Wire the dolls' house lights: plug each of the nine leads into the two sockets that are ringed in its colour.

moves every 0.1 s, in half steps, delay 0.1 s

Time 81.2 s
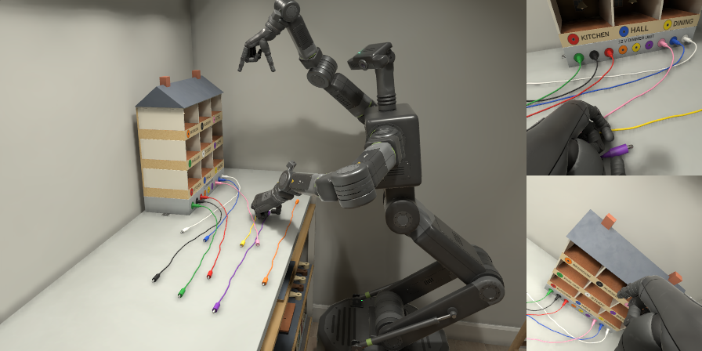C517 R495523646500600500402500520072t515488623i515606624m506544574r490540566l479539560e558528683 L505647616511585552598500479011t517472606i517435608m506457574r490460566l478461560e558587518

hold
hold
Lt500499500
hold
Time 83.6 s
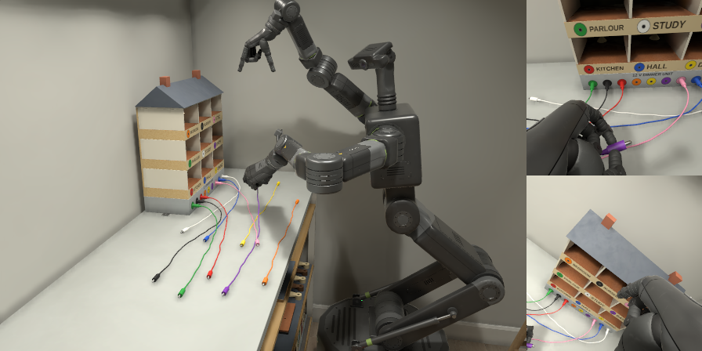C517 R495523646501600500402501520072t515488623i515606624m506544574r490540566l479539560e558528684 L491621634496585553598493518000t518463606i518443608m507456563r490459557l479459552e536581536

L441474595502438492500t503477483i505523483m500499499
L441488595502438492500t504474481i506524481r499498499e424490652
L442504593502438492500e442494653
L444514590504440493500t504476483i506523482e459502652
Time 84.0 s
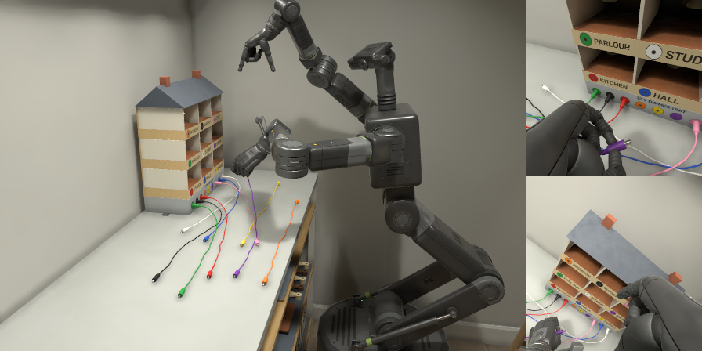C517 R495523646500600500402500520072t515488623i515606624m506544574r490540566l479539560e558528683 L478618652480584550581486557000t518463606i518443608m507455563r490457556l478458551e519579565

L452524583508440491500t504476482e474514642
L460530574509440489500t504475481i506524480
L468538564511442488500
L474544557513442489500
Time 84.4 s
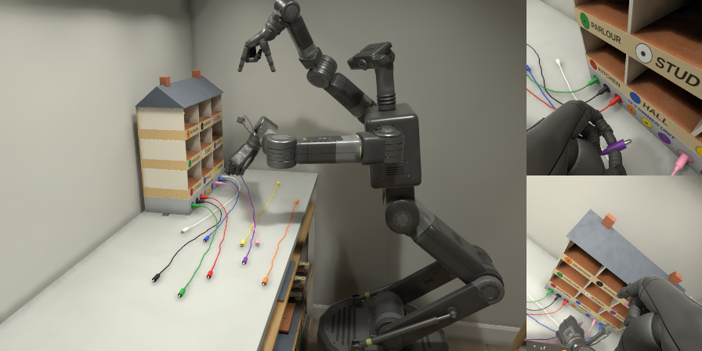C517 R495523646500600500402500520072t515488623i515606624m506544574r490540566l479539560e558528683 L469624667467584543550477583000t518463606i518443608m507455563r490457556l478458551e516583592

L475556548515446490500
L471566543514452492500
L466570531510468494500
L466564519505484496500e519524555
